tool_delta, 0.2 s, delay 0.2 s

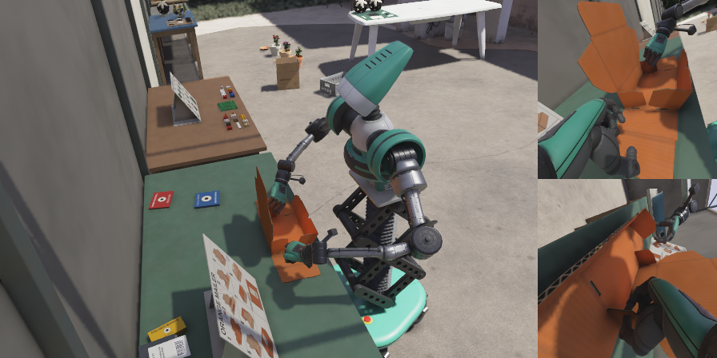R -81 1090 1472, -58 80 -14, 20 -2 -98, 0, tips 16 34 107, 20 48 106, 6 45 63, -10 43 56, -22 42 50. L 22 1065 1141, 2 94 35, 74 22 -63, 27, tips 15 -17 109, 16 -76 109, 7 -43 74, -10 -40 66, -21 -39 59. Base. Camera 1122, -4 53 85, 100 8 0

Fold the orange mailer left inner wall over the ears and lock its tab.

R506499507500501500500t504516489i504482485m500500500r500500500l500500500 L486519498486486547503t501501498i500498499m500500500r500500500l500500500 B500500500
